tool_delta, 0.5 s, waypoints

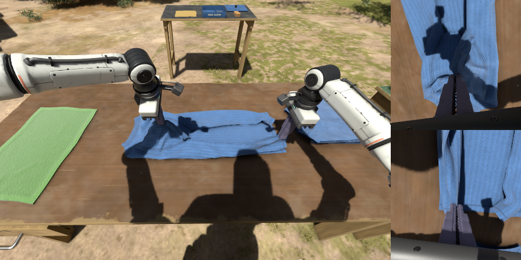R 342 500 412, 0 100 5, -1 -5 100, 2. L -128 435 430, 0 96 28, 1 28 -96, 3. Base. Head 0 49. Camera 1366, 0 75 66, 100 0 0

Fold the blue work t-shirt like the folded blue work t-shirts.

R500524521496500500498 L501471572509500500498 B500500500
